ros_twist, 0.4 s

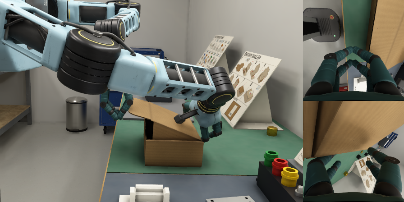R 566 -38 94, 1 77 -64, -45 58 68, 68, tips 17 -44 131, 19 40 131, -19 40 131, -19 -40 131. L 340 -45 121, 12 0 -99, 99 -1 12, 0, tips 19 4 131, 19 -7 132, -19 -8 131, -19 3 130. Base. Camera 383 -914 357, 5 97 -22, 100 -4 4

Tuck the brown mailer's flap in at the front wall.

right_twist: {linear: {x: 0.002, y: 0.000, z: -0.001}, angular: {x: 0.00, y: 0.00, z: 0.00}}
right_gripper: {position: 0.052}
right_thumb: {thumb_x: 0.001, thumb_y: 0.006, thumb_z: -0.002}
right_index: {index_x: 0.000, index_y: 0.000, index_z: 0.000}
right_middle: {middle_x: 0.000, middle_y: 0.000, middle_z: 0.000}
right_ring: {ring_x: 0.000, ring_y: 0.000, ring_z: 0.000}
left_twist: {linear: {x: 0.094, y: 0.000, z: -0.046}, angular: {x: 0.00, y: 0.10, z: 0.01}}
left_gripper: {position: 0.000}
left_thumb: {thumb_x: 0.000, thumb_y: 0.000, thumb_z: 0.000}
left_index: {index_x: 0.000, index_y: 0.000, index_z: 0.000}
left_middle: {middle_x: 0.000, middle_y: 0.000, middle_z: 0.000}
left_ring: {ring_x: 0.000, ring_y: 0.001, ring_z: 0.003}
cmd_vel: {linear: {x: 0.000, y: 0.000}, angular: {z: 0.000}}
